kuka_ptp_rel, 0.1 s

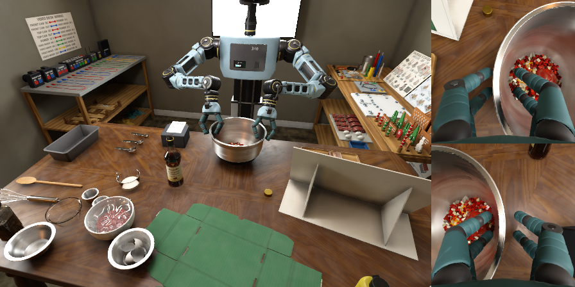R joints 56 40 -65 110 43 -82 154, 539 -116 1014, 49 9 -87, 0 -99 -10, 33, tips 19 -25 131, 19 25 131, -19 25 131, -19 -25 131. L joints 55 40 -64 110 42 -81 153, 539 119 1013, 50 -9 -86, 0 -99 10, 33, tips 19 25 131, 19 -25 131, -19 -25 131, -19 25 131. Torso joints 791. Base. Camera 1448 90 1581, -81 -17 -56, -20 98 -1

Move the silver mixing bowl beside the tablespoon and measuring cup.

R: GRIP(25.3)
R: SET_thumb({thumb_x 0.0, thumb_y 2.1, thumb_z 0.0})
R: SET_index({index_x 0.0, index_y -1.9, index_z 0.0})
R: SET_middle({middle_x 0.0, middle_y -1.9, middle_z 0.0})
R: SET_ring({ring_x 0.0, ring_y 2.9, ring_z 0.0})
L: GRIP(24.2)
L: SET_thumb({thumb_x 0.0, thumb_y -2.1, thumb_z 0.0})
L: SET_index({index_x 0.0, index_y 2.8, index_z 0.0})
L: SET_middle({middle_x 0.0, middle_y 2.7, middle_z 0.0})
L: SET_ring({ring_x 0.0, ring_y -2.2, ring_z 0.0})
